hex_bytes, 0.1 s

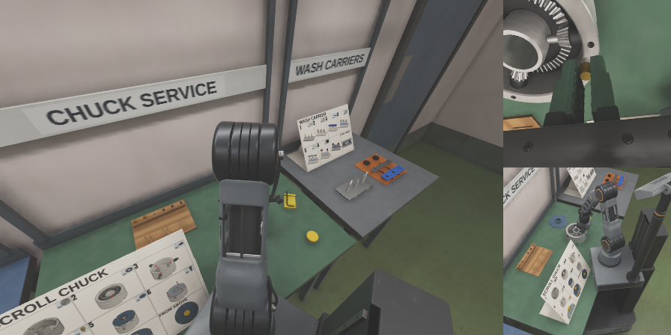R 8 655 433, 0 100 0, 53 0 -85, 11. Base. Head -59 41. Camera 765, 0 65 76, 100 0 0

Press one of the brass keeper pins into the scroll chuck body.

80D814807800800800FFF800800800800800
